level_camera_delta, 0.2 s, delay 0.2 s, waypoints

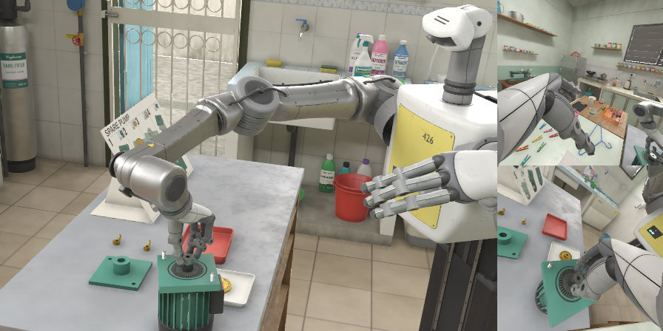R -84 637 1065, -1 100 0, 54 0 84, 27, tips 15 29 135, 26 72 135, 7 72 135, -11 43 70. L 220 328 733, -67 62 40, 69 32 65, 104, tips 9 10 133, 25 -112 135, 7 -113 135, -11 -113 131. Base. Camera 818, 2 38 93, 100 -6 0

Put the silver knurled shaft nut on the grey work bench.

R500501500499597499499t500500500i500500500r500500500 L500500500500500500500 B500500499
